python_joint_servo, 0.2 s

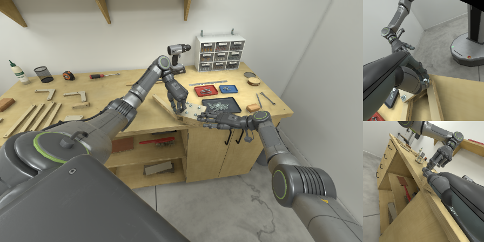R joints 63 -14 23 63 -67 -87, 682 244 910, -3 39 -92, -10 92 39, 27, tips 66 123 89, 30 164 123, 5 172 131, -20 166 123, -47 145 104. L joints 39 43 64 77 -111 -88, 643 467 978, 0 0 -100, 9 100 0, 4, tips 18 -44 148, 28 -65 149, 7 -66 148, -12 -50 67, -26 -49 61. Torso joints 812. Camera 123 52 1545, 58 42 -70, 59 -81 0
right.servo_j([1.108, -0.246, 0.400, 1.094, -1.168, -1.520])
right.gripper.move(0.027)
right.move_thumb(0.066, 0.123, 0.089)
right.move_index(0.030, 0.164, 0.123)
right.move_middle(0.005, 0.172, 0.131)
right.move_ring(-0.020, 0.166, 0.123)
right.move_little(-0.047, 0.145, 0.104)
left.servo_j([0.682, 0.744, 1.124, 1.346, -1.934, -1.532])
left.gripper.move(0.004)
left.move_thumb(0.018, -0.044, 0.148)
left.move_index(0.028, -0.065, 0.149)
left.move_middle(0.007, -0.066, 0.148)
left.move_ring(-0.012, -0.050, 0.067)
left.move_little(-0.026, -0.049, 0.061)
torso.move(0.812)

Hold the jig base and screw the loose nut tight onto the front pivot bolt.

right.servo_j([1.122, -0.250, 0.378, 1.071, -1.161, -1.508])
right.gripper.move(0.012)
right.move_index(0.030, 0.165, 0.122)
right.move_middle(0.005, 0.162, 0.138)
right.move_ring(-0.019, 0.166, 0.123)
left.servo_j([0.612, 0.780, 1.236, 1.387, -1.795, -1.302])
left.move_thumb(0.018, -0.045, 0.148)
left.move_index(0.028, -0.066, 0.149)
left.move_middle(0.007, -0.068, 0.148)
